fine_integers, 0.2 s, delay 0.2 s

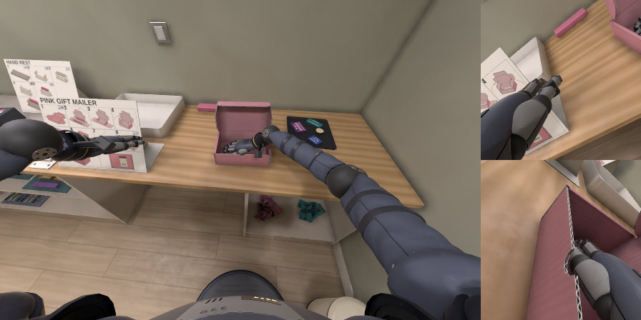R 652 -6 783, 4 8 -100, 35 93 8, 29, tips 56 104 74, 27 143 97, 2 152 104, -18 145 98, -40 123 85. L 443 351 992, 0 0 -100, -100 0 0, 30, tips 56 -104 75, 26 -143 97, 4 -153 102, -18 -144 97, -39 -123 85. Base. Head 0 49. Camera 124 0 1375, 66 0 -75, 0 -100 0
65174,-575,78253,5638,30611,1272,2891,5583,10365,7433,2673,14324,9654,185,15188,10353,-1784,14480,9752,-3990,12286,8493,44273,35099,99237,-22215,22162,-35,2974,5561,-10354,7478,2644,-14312,9650,420,-15344,10216,-1762,-14440,9747,-3946,-12287,8475,0,0,0,-14,8488

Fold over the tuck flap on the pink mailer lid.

65225,-985,76646,5918,30881,2,1472,5547,10382,7384,2681,14319,9661,-262,13382,11978,-1786,14420,9772,-3995,12283,8498,44565,35119,99058,-22174,22192,29,3022,5588,-10384,7447,2650,-14288,9687,421,-15373,10188,-1767,-14526,9700,-3942,-12288,8472,-2,0,-2,-17,8488
